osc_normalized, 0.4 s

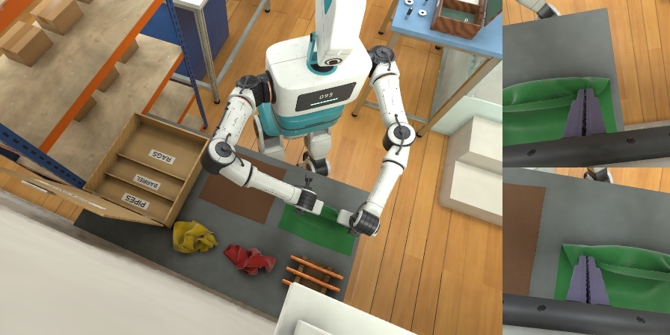R 408 -134 854, -21 16 -97, 61 79 0, 2. L 523 17 852, -21 16 -97, 61 79 0, 2. Base. Camera 691 -392 1983, -40 9 -91, 26 97 -2

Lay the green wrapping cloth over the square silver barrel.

[0.000, 0.000, 0.000, 0.000, 0.000, 0.000, 0.53, 0.000, 0.000, 0.000, -0.008, 0.010, -0.001, 0.54, 0.000, 0.000, 0.000]
